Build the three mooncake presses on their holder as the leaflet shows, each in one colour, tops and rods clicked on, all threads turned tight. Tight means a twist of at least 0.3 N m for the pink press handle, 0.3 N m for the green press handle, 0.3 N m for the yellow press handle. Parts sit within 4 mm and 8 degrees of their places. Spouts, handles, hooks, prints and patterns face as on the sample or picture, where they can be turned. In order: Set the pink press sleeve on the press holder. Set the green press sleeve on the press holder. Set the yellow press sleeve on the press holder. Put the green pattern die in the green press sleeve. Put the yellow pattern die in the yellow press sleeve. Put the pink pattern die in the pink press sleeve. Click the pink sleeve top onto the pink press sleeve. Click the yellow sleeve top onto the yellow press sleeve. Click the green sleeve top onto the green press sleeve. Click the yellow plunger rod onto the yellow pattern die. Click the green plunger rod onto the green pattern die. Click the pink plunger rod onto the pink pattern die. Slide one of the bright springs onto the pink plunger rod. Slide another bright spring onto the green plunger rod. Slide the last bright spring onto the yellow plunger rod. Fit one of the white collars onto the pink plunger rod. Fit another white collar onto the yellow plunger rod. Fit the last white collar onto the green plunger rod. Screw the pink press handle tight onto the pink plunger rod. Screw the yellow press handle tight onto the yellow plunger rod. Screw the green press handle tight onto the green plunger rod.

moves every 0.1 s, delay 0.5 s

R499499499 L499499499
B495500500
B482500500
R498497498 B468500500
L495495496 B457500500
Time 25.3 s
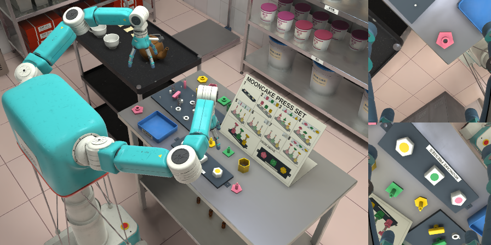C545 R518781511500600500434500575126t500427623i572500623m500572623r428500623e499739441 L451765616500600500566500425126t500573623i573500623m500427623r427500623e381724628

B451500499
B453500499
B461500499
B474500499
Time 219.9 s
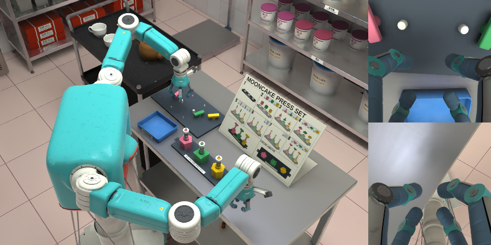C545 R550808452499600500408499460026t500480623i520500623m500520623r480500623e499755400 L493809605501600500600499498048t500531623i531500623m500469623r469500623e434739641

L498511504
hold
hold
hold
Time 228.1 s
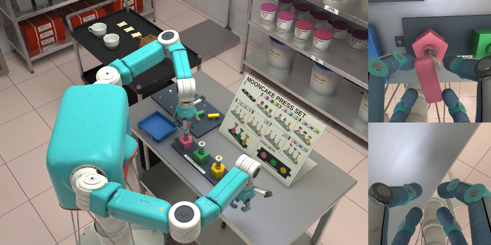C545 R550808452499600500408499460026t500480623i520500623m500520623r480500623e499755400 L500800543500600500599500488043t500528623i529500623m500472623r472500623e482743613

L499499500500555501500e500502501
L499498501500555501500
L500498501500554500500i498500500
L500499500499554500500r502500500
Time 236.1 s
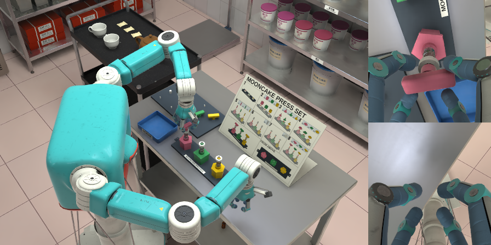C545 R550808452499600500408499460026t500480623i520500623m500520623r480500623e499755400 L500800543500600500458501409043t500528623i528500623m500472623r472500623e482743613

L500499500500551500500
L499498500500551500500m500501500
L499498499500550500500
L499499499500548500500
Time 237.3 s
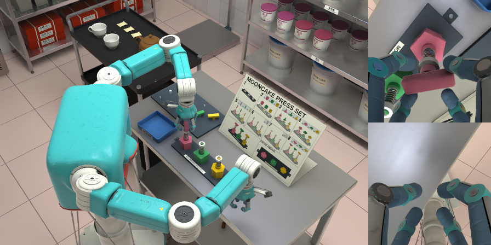C545 R550808452499600500408499460026t500480623i520500623m500520623r480500623e499755400 L501800543501600500444500583043t500528623i528500623m500471623r472500623e483749613

L499498501500464500500
L499499501500455500500
L499499500500450499500
L498498500500448499500
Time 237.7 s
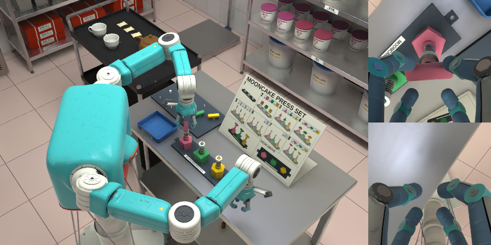C545 R550808452499600500408499460026t500480623i520500623m500520623r480500623e499755400 L501795543500600500430500571041t500527623i528500623m500473623r472500623e482745613

L498498500500448500500
L498499500500448500500e499493498
L499499500500448500500
L499498500500448500500
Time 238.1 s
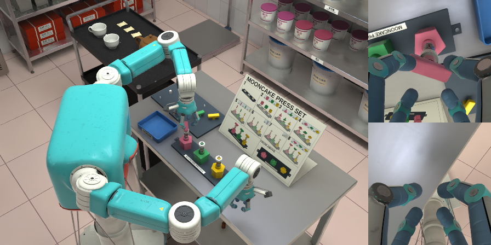C545 R550808452499600500408499460026t500480623i520500623m500520623r480500623e499755400 L501795543500600500404500527043t500528623i528500623m500472623r472500623e482743613

L499499499500448500500
L499499499500448499500e499492498
L498499499500448499500
L498498500500448500500
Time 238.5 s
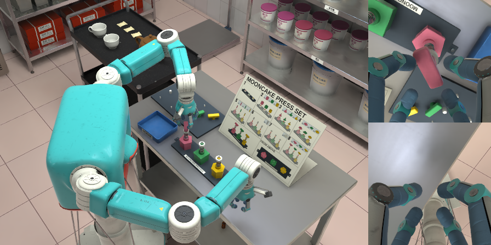C545 R550808452499600500408499460026t500480623i520500623m500520623r480500623e499755400 L500795543500600500413500451043t500529623i528500623m500472623r472500623e481741613

L499498500500448500500
L500498499500448500500
L499499499500448500500e498491498
L499499500500447500500
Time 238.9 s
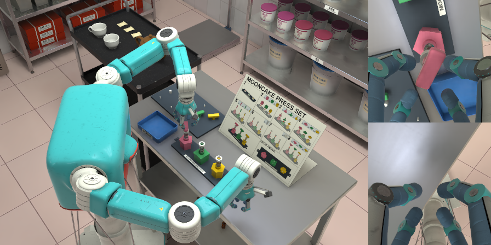C545 R550808452499600500408499460026t500480623i520500623m500520623r480500623e499755400 L500795543500600500474500404043t500529623i528500623m500472623r472500623e481738613

L499498500501447499500
L499498500501448499500
L499499500500448500500
L500499500500448500500
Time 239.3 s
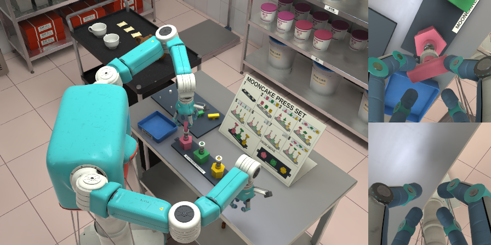C545 R550808452499600500408499460026t500480623i520500623m500520623r480500623e499755400 L500794543500600500550500413043t500529623i528500623m500472623r472500623e480736612

L500499500500449500500e498491498
L499499499500451500500
L499498500500460499500
L499499500500471499500
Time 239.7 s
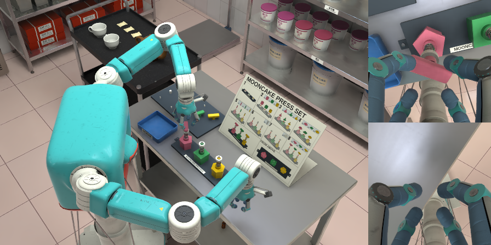C545 R550808452499600500408499460026t500480623i520500623m500520623r480500623e499755400 L500794543501600501597500475043t500529623i528500623m500472623r472500623e479732611

L499499500500484500500
hold
hold
L499498500
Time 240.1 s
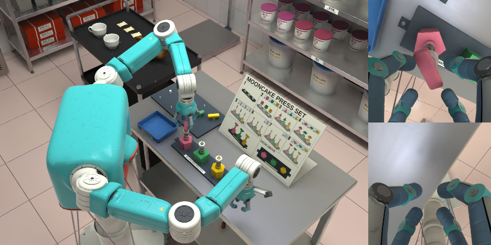C545 R550808452499600501408500460026t500480623i520500623m500520623r480500623e499755400 L500795543500600500587500549043t500529623i528500623m500472623r472500623e479729611

L499499500
L500504500500499500500
L499510501500498500500
L499511501500498500500
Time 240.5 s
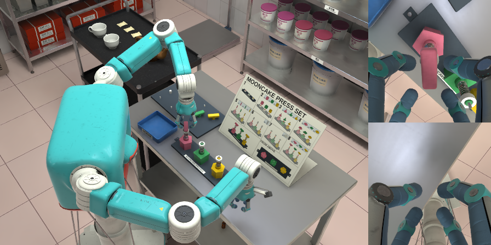C545 R550808452499600500408499460026t500480623i520500623m500520623r480500623e499755400 L500795543500600500570500571043t500529623i528500623m500472623r472500623e478728611

L499509500500500500500
L499505500500509500500
L499501500500521500500
L499499500500534500500
L499498500500544500500
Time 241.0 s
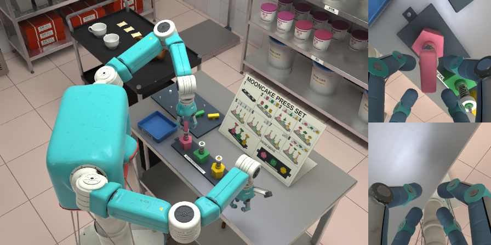C545 R550808452499600500408499460026t500480623i520500623m500520623r480500623e499755400 L501797543500600500569500572043t500529623i528500623m500472623r472500623e479729611

L499498500500549500500e501503500
L499499500500551500500
L498499500500551500500
L498498500500551500500r500500501
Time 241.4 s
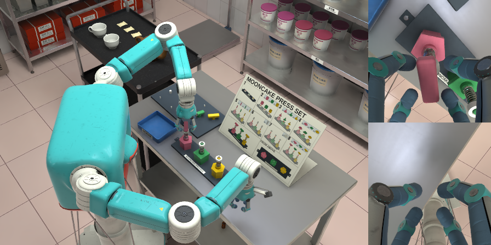C545 R550808452499600500408499460026t500480623i520500623m500520623r480500623e499755400 L500800543500600500579500561043t500529623i528500623m500472623r472500623e480732611

L499498500500551500500e501504500
L499499500500551500500
L498499500500551500500
L498499501500551501500
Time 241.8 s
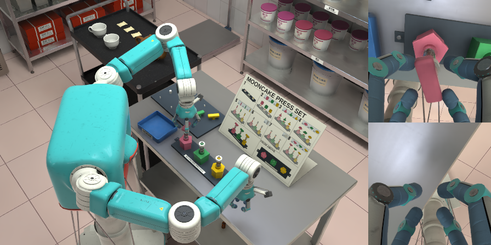C545 R550808452499600500408500460026t500480623i520500623m500520623r480500623e499755400 L500800543500600501600500495043t500529623i528500623m500472623r472500623e480734611

L499499501500551501500e500503502
L500499501499550500500i499500500
L500498500499550500500
L499498500500551500500r501500499
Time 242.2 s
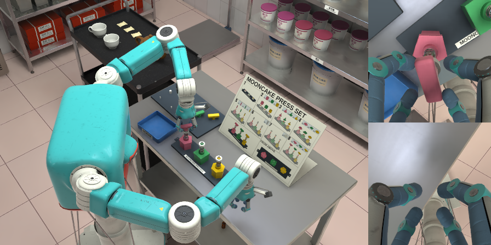C545 R550808452499600500408499460026t500480623i520500623m500520623r480500623e499755400 L500800543500600501568500427043t500529623i528500623m500472623r472500624e481736612

L499499500500551500500e501504500
L499499500500551500500
L499499501500551500500
L500499501500551500500
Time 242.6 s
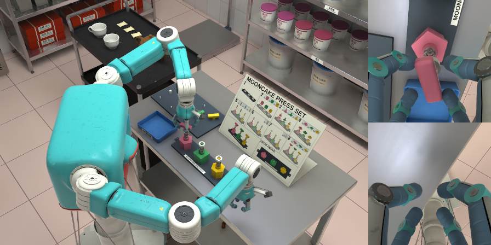C545 R550808452499600501408500460026t500480623i520500623m500520623r480500623e499755400 L500800543500600500498500400043t500529623i528500623m500472623r471500624e481738612

L500498500500551500500e501503499
L499498500500551500500
L499499500500551500500
L500499500500551500500
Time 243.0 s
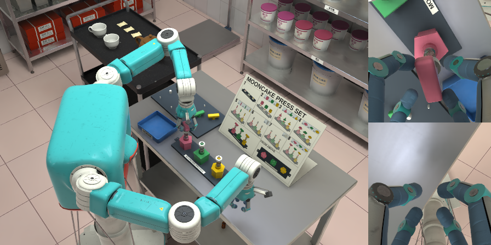C545 R550808452499600501408500460026t500480623i520500623m500520623r480500623e499755400 L500800543500600500429500429043t500529623i528500623m500472623r472500623e481741613

L500498500500550500500e501502498
L499499500501548500500
L499499500500539500500r501500500
L499498499500527501500
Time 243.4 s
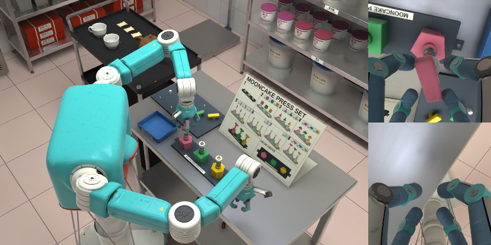C545 R550808452499600500408499460026t500480623i520500623m500520623r480500623e499755400 L500800543501600500401501489043t500529623i528500623m500472623r472500623e481743613

L499495500500509500500
L499492500500492500500
L499487500500485500500i498500499
L499485500500483500500i499500500
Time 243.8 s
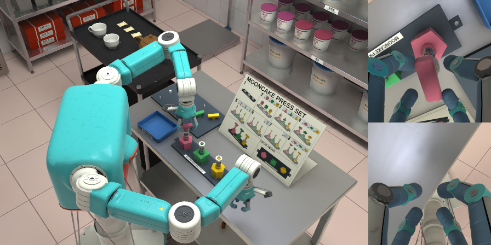C545 R550808452499600500408499460026t500480623i520500623m500520623r480500623e499755400 L501800543501600500426500567043t500529623i528500623m500472623r472500623e482744613

L499489500500480499500
L499495500500475499500i501500500r499500500
L498499500500464500500e499494499
L498499500500454500500
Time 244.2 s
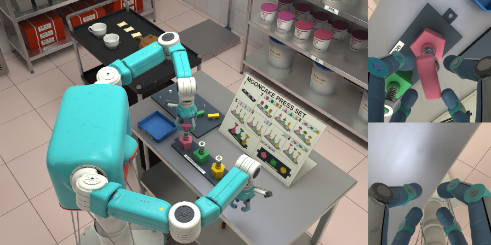C545 R550808452499600500408499460026t500480623i520500623m500520623r480500623e499755400 L501799543500600500441500580043t500529623i528500623m500472623r472500623e482745613

L499499500500450500500
L499499500500449500500
L499499500500448500500e498491499
L498499500500448500500
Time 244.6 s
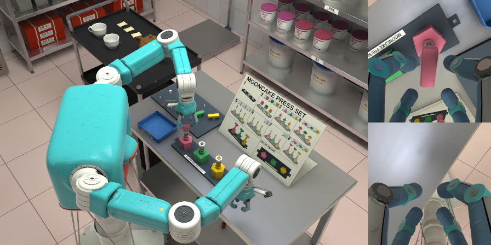C545 R550808452499600500408499460026t500480623i520500623m500520623r480500623e499755400 L501794543501600500420501560043t500529623i527500623m500472623r472500623e481742613

L498498500500448499500
L498498500500448499500
L499499500500448500500
L499499500500448500500e499493497
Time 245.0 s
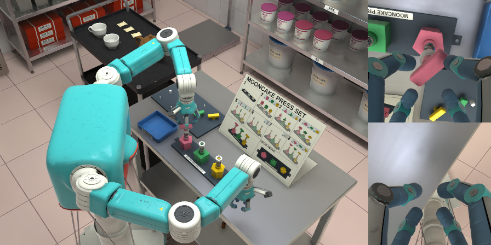C545 R550808452499600500408499460026t500480623i520500623m500520623r480500623e499755400 L501795543500600500401500486043t500529623i528500623m500472623r471500623e481739613

L499498499500448500500
L498498499500448500500
L499499500500448499500
L499499500500448499500e498491498
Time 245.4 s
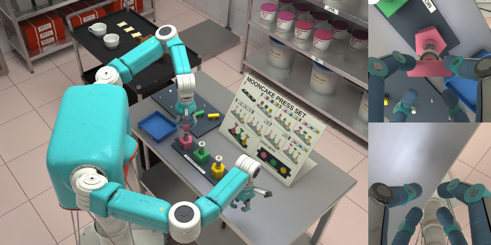C545 R550808452499600500408499460026t500480623i520500623m500520623r480500623e499755400 L500795543501600500440501420043t500529623i528500623m500472623r471500623e480736613

L499498499500447500500
L499498499500448500500
L500499500500448500500
L500499500500448500500
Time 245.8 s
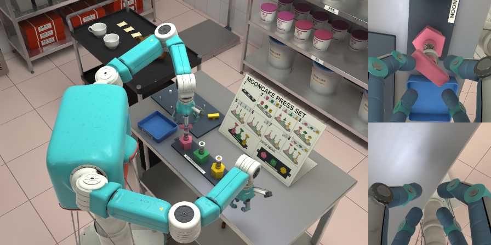C545 R550808452499600500408499460026t500480623i520500623m500520623r480500623e499755400 L500795543500600500515500401043t500529623i528500623m500472623r471500623e479733612

L499499499500448500500e498491497
L499499500501448500500
L499498500501448500500
L499498500500451499500
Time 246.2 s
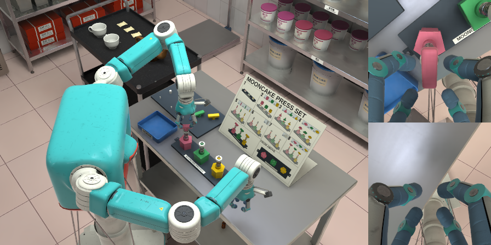C545 R550808452499600501408500460026t500480623i520500623m500520623r480500623e499755400 L500794543500600500575500434043t500529623i528500623m500472623r471500623e479730611

L500499500500460499500
L500499500500471500500
L499498500500484500500
hold
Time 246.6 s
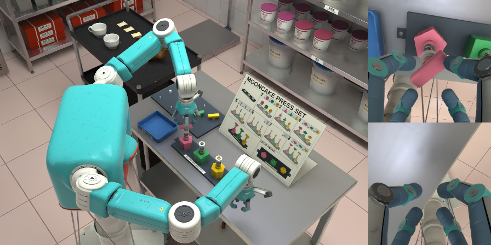C545 R550808452499600500408499460026t500480623i520500623m500520623r480500623e499755400 L500795543500600500599500516043t500529623i528500623m500472623r471500623e478727610

L499499500
hold
hold
hold
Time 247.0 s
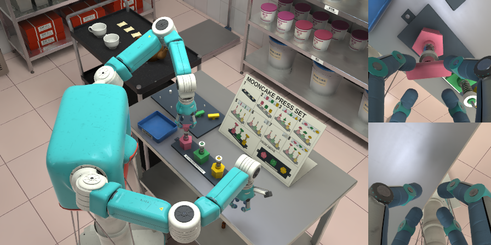C545 R550808452499600500408499460026t500480623i520500623m500520623r480500623e499755400 L501795543500600500572500569043t500529623i528500623m500472623r471500623e478725610

L498505500
L498510500500499500500
L499511500500498500500
L500509500500500500500
L499505500500510500500e501501499
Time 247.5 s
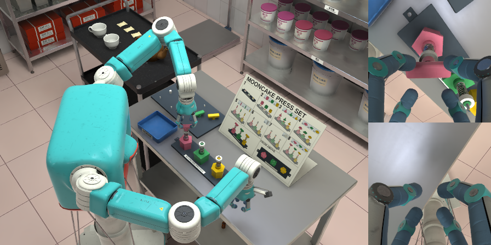C545 R550808452499600500408499460026t500480623i520500623m500520623r480500623e499755400 L501795543500600500569499573043t500529623i528500623m500472623r471500623e477725610

L499501500500523500500
L499498500500536500500
L499498500500547500500
L499498500499552500500t500499500
